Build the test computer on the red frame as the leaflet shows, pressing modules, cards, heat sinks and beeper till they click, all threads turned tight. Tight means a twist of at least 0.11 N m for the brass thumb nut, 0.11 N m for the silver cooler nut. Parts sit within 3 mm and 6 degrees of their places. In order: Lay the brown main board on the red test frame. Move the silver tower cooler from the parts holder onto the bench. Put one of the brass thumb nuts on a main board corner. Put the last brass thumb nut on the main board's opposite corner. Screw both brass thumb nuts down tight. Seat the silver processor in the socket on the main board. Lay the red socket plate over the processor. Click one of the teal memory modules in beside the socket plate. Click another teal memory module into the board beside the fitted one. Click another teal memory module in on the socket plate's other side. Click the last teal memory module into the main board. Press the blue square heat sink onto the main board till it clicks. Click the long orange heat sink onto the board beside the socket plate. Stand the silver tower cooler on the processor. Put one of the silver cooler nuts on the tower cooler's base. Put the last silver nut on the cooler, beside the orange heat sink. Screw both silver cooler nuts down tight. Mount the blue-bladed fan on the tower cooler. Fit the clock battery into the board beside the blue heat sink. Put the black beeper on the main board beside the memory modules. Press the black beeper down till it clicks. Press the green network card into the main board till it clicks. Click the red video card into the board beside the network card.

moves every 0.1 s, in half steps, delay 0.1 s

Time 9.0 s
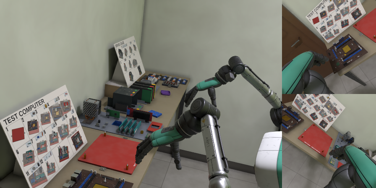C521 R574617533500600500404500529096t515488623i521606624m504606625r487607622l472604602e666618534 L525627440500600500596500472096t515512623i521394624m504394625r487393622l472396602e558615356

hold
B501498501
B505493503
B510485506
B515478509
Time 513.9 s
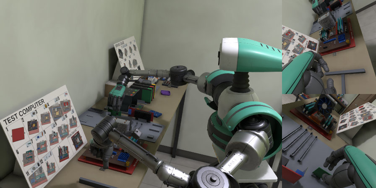C521 R484676636497599490467490406014t515532625i524561625m506561625r490541566l479539560e563614629 L483654469500600499515499401008t517469606i518436608m506456574r490460566l478461560e555623406

R500514500
hold
hold
hold
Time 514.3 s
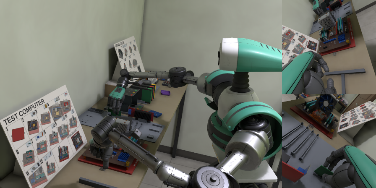C521 R484677636497599490467490406014t515532625i524561625m506561625r490541566l479539560e562615629 L483654469500600499515499401008t517469606i518436608m506456574r490460566l478461560e555623406

Rt500507500i500495500m500495500
hold
Rt500507500i499495500m500495500
Rt500506500i499495500m500495500
R502496499i500495500m500495500
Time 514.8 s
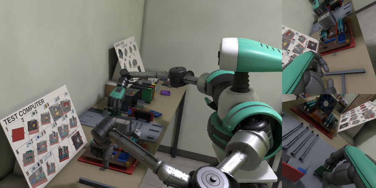C521 R484677636497599490467490406001t515540625i524555626m506555626r490541566l479539560e562615629 L483654469500600499515499401008t517469606i518436608m506456574r490460566l478461560e555623406

R502490499t500503499i500497500m500499500
R500480500t501512495i499496498m500496497r500500499l500500499
R500468500t503522491i498492496m499492495r500500497l501500497e503480505
R500470500t504527487i497489494m499489493
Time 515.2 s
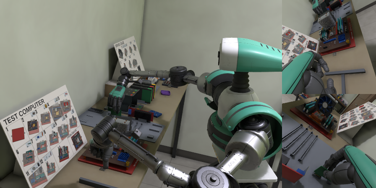C521 R484672636497599490467490406000t515543624i524554625m506554625r490541564l479539558e563613630 L483654469500600499515499401008t517469606i518436608m506456574r490460566l478461560e555623406

R500484500t503524488m499488493r500500497l501501497
Rt503524489i497487494r500500497l501500498
Rm499487493l500500498
Rt503523490r500500497l500500498
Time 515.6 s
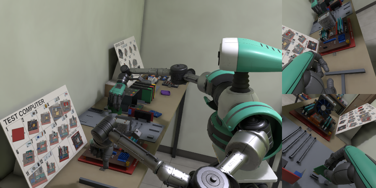C521 R484671636497599490467490406000t515543624i524554625m507555625r490540561l479539555e563612630 L483654469500600499515499401008t517469606i518436608m506456574r490460566l478461560e555623406

R502498499l501499499
hold
hold
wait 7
R493496483
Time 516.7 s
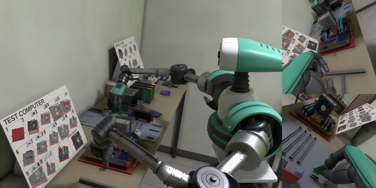C521 R484671636497599490467490406000t515543624i525554625m508555625r490540559l479539554e563612630 L483654469500600499515499401008t517469606i518436608m506456574r490460566l478461560e555623406

R485492464499500503500
R474486440501500504500
R466482419501500504500
R461480401501500504500
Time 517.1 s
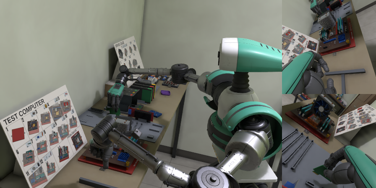C521 R480669626495599490467489406000t515543624i525554625m508555625r490540559l479539554e564611631 L483654469500600499515499401008t517469606i518436608m506456574r490460566l478461560e555623406

R460478392502500506500e491484494
R463476385500500507500e487482492
R467478384500500507500e485488489
R472478384500500507500e483488485
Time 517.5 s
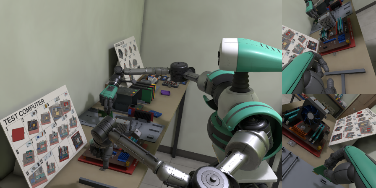C521 R470664599491599492468489406000t515543624i525554625m508555625r490540559l479539554e561608629 L483654469500600499515499401008t517469606i518436608m506456574r490460566l478461560e555623406

R476476383500500507500
R484478380500500507500
R490478379500502507500
R494476381500502507500e475480478
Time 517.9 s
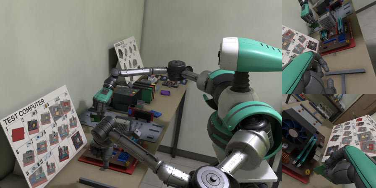C521 R466660577487599492468488406000t515543624i525554625m508555625r490540559l479539554e556606624 L483654469500600499515499401008t517469606i518436608m506456574r490460566l478461560e555622406

R499476382500500507500e476476475
R505478380500500507500e473476470
R510478380500500507500e472474466
R513482380500500507500e471474461
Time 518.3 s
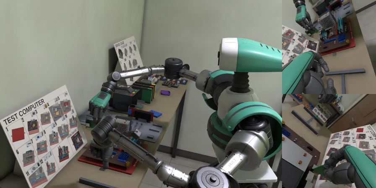C521 R465656550482598493468487406000t515543624i525554625m508555625r490540559l479539554e550600618 L483654469500600499515499401008t517469606i518436608m506456574r490460566l478461560e555623406

R514490386502500506500e471476457
R510522416501500504500e475492464
R505550451
R504556481
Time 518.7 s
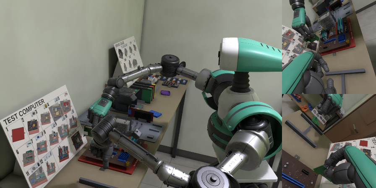C521 R468657529479598494469487406000t515543624i525554625m508555625r490540559l479539554e544598610 L483654469500600499515499401008t517469606i518436608m506456574r490460566l478461560e555623406

R501544497
R501524502
hold
hold
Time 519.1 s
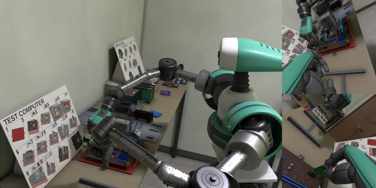C521 R468665528478597493469487406000t515543624i525554625m508555625r490540559l479539554e544601609 L483654469500600499515499401008t517469606i518436608m506456574r490460566l478461560e555623406

hold
hold
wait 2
R498498501
hold
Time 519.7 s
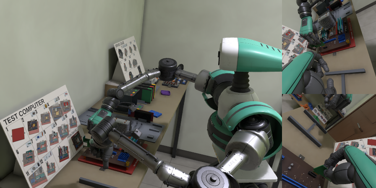C521 R467665528478597493469487406000t515543624i525554625m508555625r490540559l479539554e544601609 L483654469500600499515499401008t517469606i518436608m506456574r490460566l478461560e555623406

R500498500
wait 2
R502502499501500502500
R502506499501502504500
R502508499
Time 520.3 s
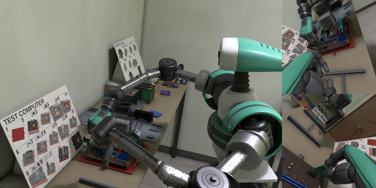C521 R468666528477597494468486406000t515543624i525554625m508555625r490540559l479539554e544601609 L483654469500600499515499401008t517469606i518436608m506456574r490460566l478461560e555623406

R501508502
R501508502
R500508500
R500508500
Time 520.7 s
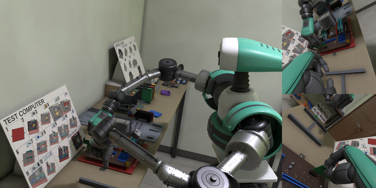C521 R467668528476597494468486406000t515543624i525554625m508555625r490540559l479539554e544602609 L483654469500600499515499401008t517469606i518436608m506456574r490460566l478461560e555623406

R500508500
R500508500
R502508499
R500506500
